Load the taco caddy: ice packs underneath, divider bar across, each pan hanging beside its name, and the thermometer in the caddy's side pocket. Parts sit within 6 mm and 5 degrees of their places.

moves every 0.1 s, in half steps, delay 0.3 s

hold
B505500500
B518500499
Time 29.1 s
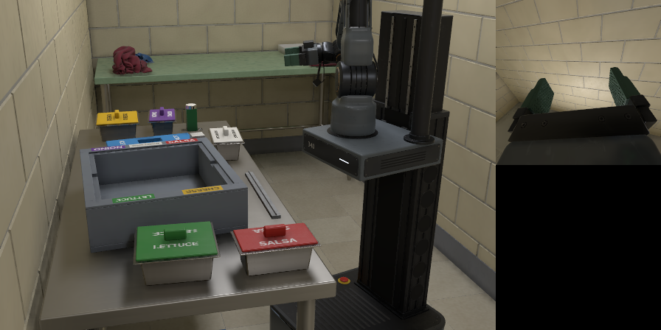C520 R531577752401510508493508401094e581507695

B531500498
B536500497
B529500498
B515500498
hold
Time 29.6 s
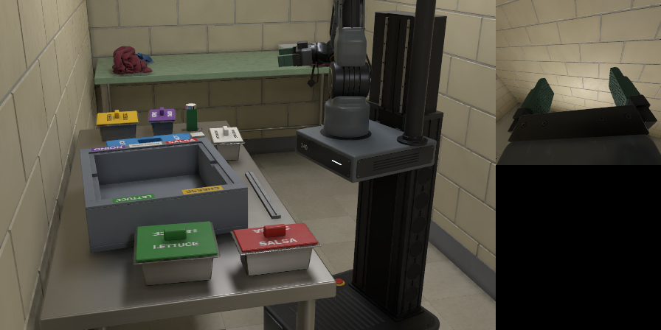C520 R523577748401510508493508401094e576507692

hold
hold
hold
R494502499504494496460
R486504499509488495500
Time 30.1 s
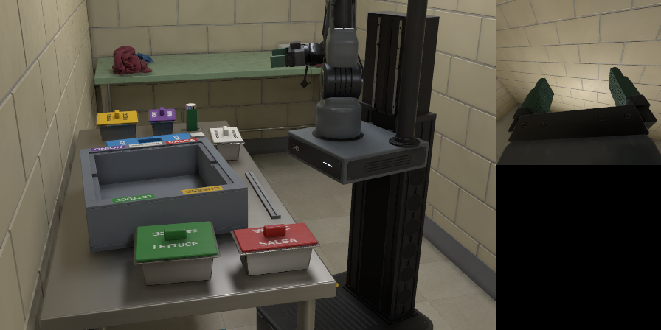C520 R519577746401510509492508401094e569507688

R476508498515482491500
R472510499517478490500
R468514497521474488500
R466514497523472488500
R464516495523472488500
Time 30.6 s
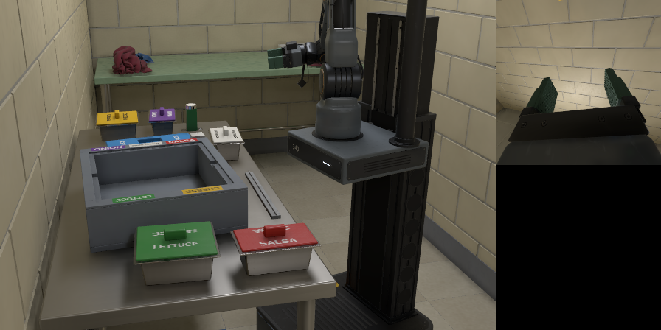C520 R515578745401515500502516401075e568507690

R464516495525472490500
R464516495525470492500
R464516497525470492500
R466518497525472490500
R466518495525472492500
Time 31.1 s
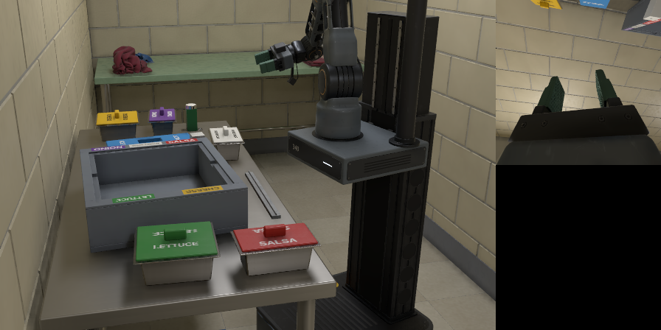C520 R506582744406527480529535411054e565509696

R467518493525470494500
R466518495525470494500
R466518495527470494500
R466518495526472496500
R464516495524472496500
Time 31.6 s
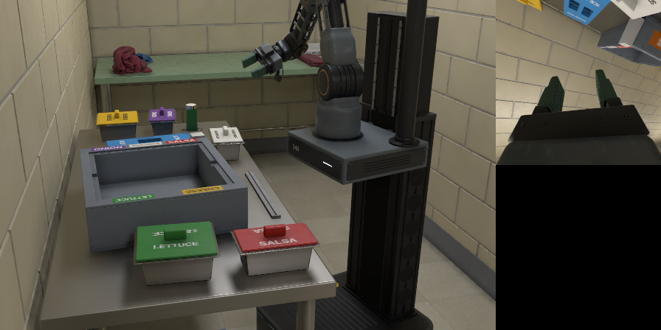C520 R497587743416539463553550432054e560511702

R464518495524470496500
R464518495524470498500
R466518495524470498500
R465516493526470498500
R465518493526470500500
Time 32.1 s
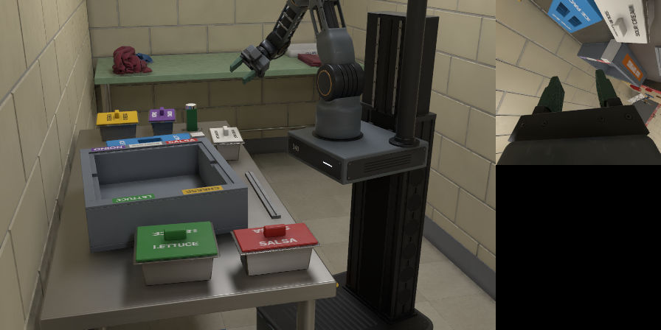C520 R488592741429552453570560462054e554514705

R463518493524470500500
R464518495524470500500
R463516493524470500500
R463518493524468502500
R461518492524468502500
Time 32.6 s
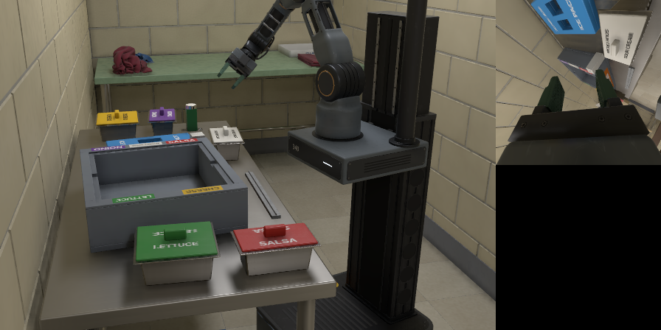C520 R478596740443564448576565496054e546517708

R461518490524470502500
R461516490524470502500
R461516490524468502500
R459516490524468504500
R459516488524468504500
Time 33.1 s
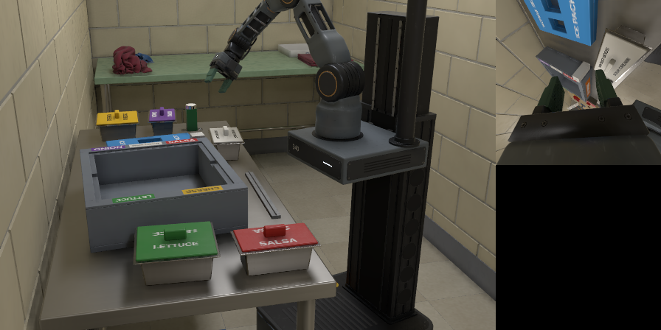C520 R468601738456574449571563531054e538521709

R457516488522470504500
R457516488522470504500
R457518486522468504500
R455516486524468506500
R453516484524468506500
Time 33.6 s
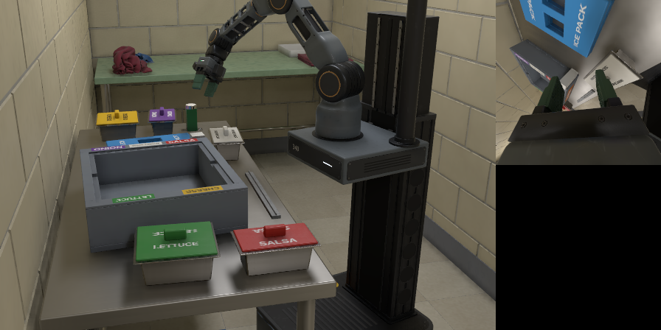C520 R457605735468583455555555562054e530525708

R453516482522468506500
R454518480522468506500
R454516480522468506500
R454516478522468506500
R454518478522468506500
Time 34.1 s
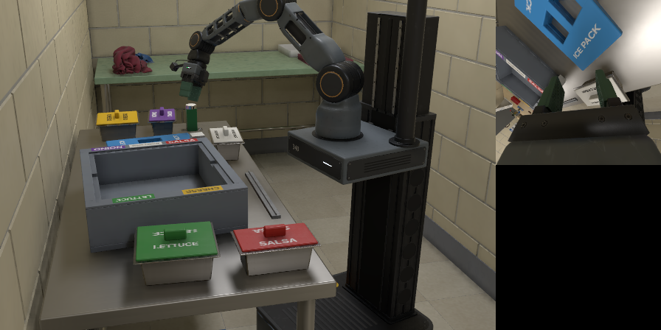C520 R444610730476591466528540587054e520531705

R452518476522468506500
R452520474521468508500
R452520472521468508500
R453522470521468508500
R453526468520470506500
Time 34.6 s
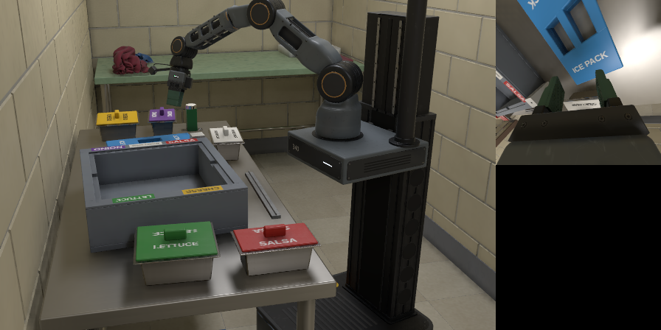C520 R432615724480595478499522597054e512537701

R457530468520472506500
R464534473516474505500
R472538477514478505500
R481536484508486505500
R491530491504494502500
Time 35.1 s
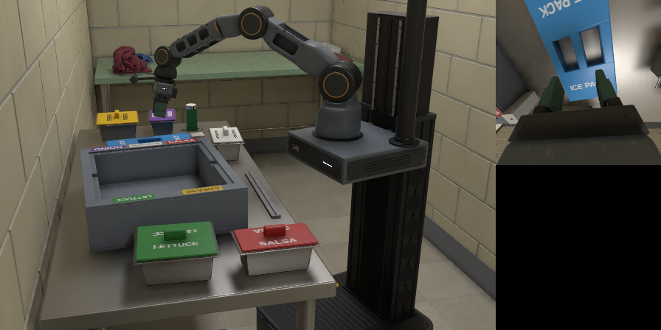C520 R421621716479597488474506596054e506543696

R498516496
R500506500
R500500500
hold
hold
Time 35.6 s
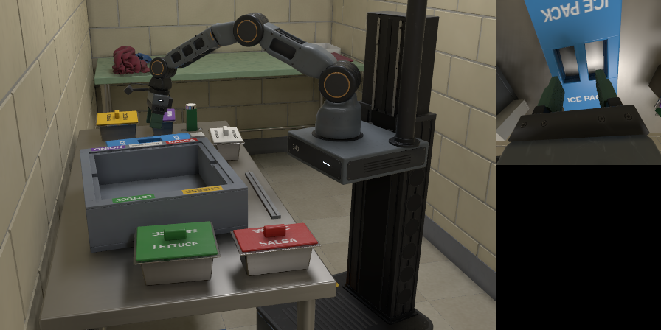C520 R417628713478597491465500594054e503548694

R494516501502500502500
R488534503
R482554500
R480562500500500502500
R482562498
R486552499
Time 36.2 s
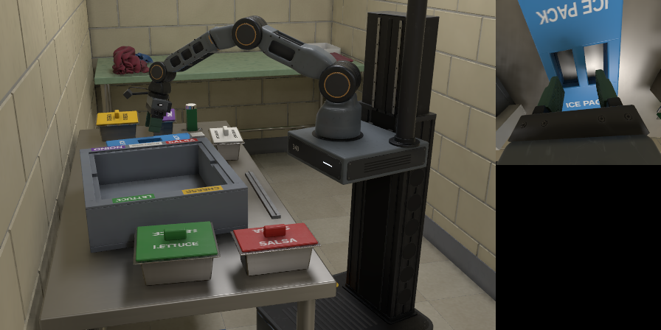C520 R416633714477597492466499594054e501550694

R490538497
R494526497
hold
R500504500
hold
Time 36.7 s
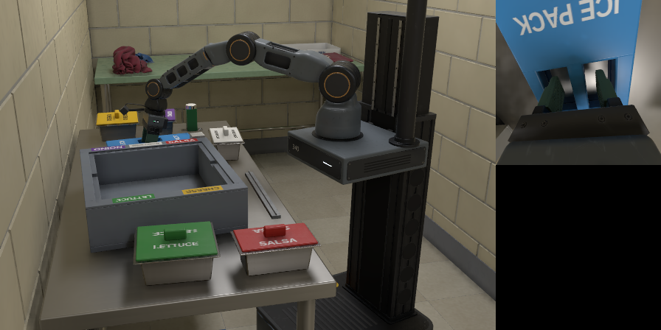C520 R412646713476597492466499594054e497562695

hold
R500500500500500500460
R500500500500500500460
R500500500500500500460
hold
R500500500500500500460
R500500500500500500460
R500500500500500500467
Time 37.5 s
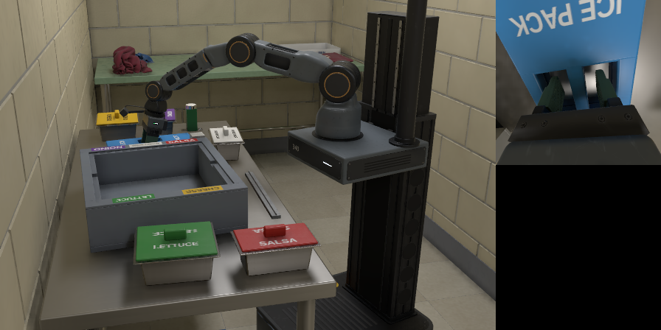C520 R412647713476597492466499594046e497563695

hold
hold
hold
R500488500
R500470498
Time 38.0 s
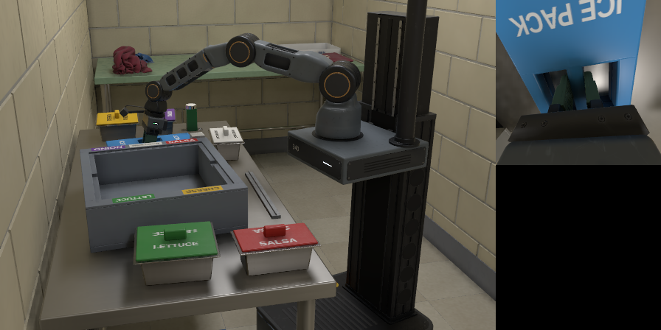C520 R412647713476597492466499594022e497563695

R500444496
R501424490
R504410478
R508404461
R509408441500502500500
R513422423
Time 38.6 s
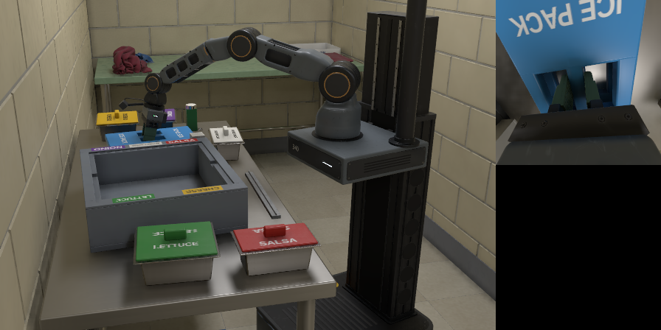C520 R412639712476597492466499594022e498557694

R516438409
R517452401
R519464397500500500500
R520474395
R520482393
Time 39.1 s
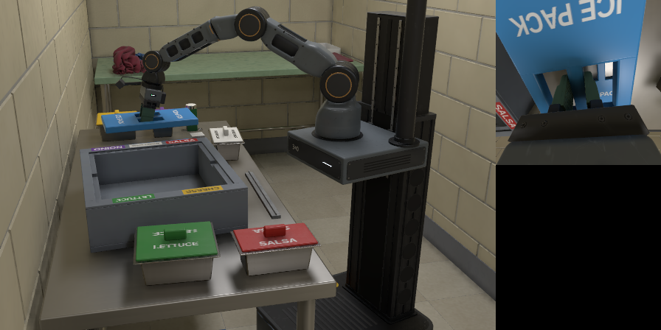C520 R415619696476597492467499594022e504541685

R520490393498500500500
R520494393500502500500
R520494393
R520494391
R520496393
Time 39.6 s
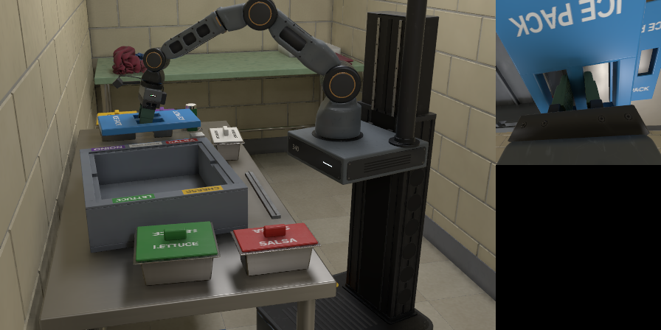C520 R420614668476597492468500595022e509533673

R522498396498500498500
R519500401
R516504411
R515508427500500500500
R513508447
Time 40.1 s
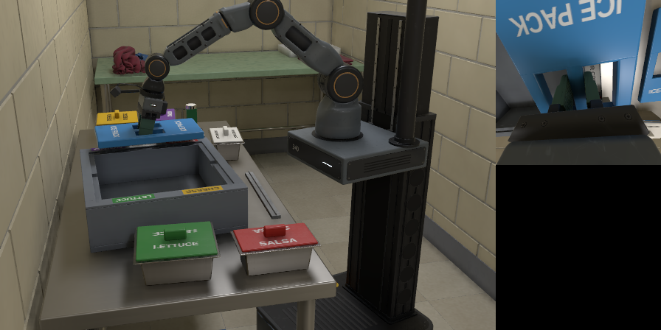C520 R425614640476597493469500595022e512531660

R507508467
R504506482
hold
hold
R502494502
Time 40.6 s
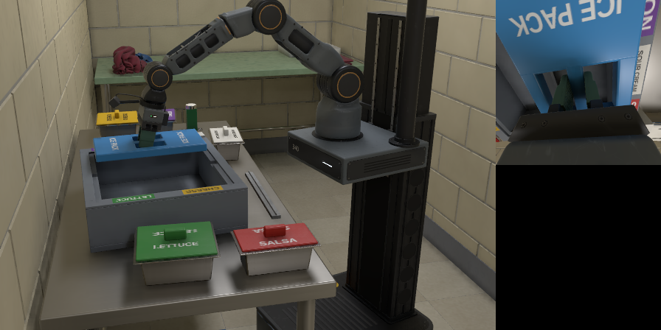C520 R428617623476597492469500595022e512534652

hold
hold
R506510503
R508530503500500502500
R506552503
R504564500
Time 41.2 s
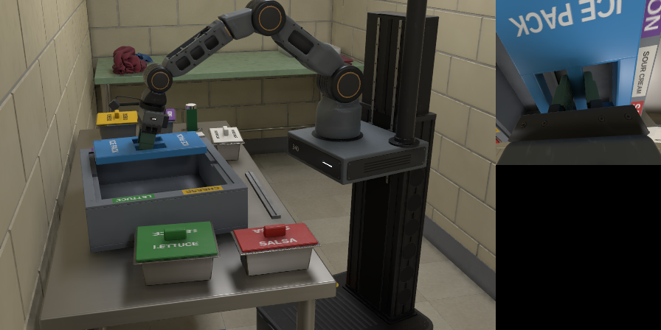C520 R428618622476597492469500595022e512534652

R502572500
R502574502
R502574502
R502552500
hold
